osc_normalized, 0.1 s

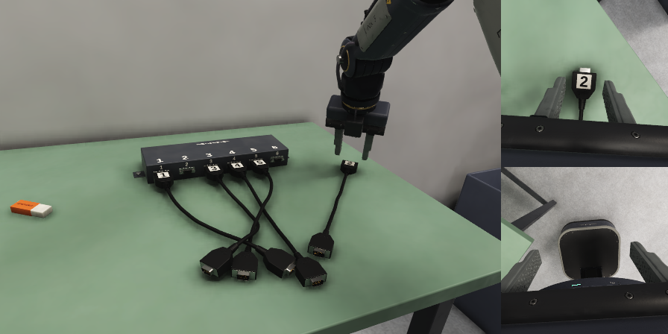R 445 6 222, 0 0 -100, 0 -100 0, 110. L 551 471 48, 37 1 -93, 3 -100 0, 46. Camera -190 401 346, 83 34 -44, 40 -92 5

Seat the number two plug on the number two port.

[0.000, 0.000, 0.000, 0.000, 0.000, 0.000, -1.00, 0.020, 0.003, -0.051, 0.006, -0.016, -0.003, 0.17]
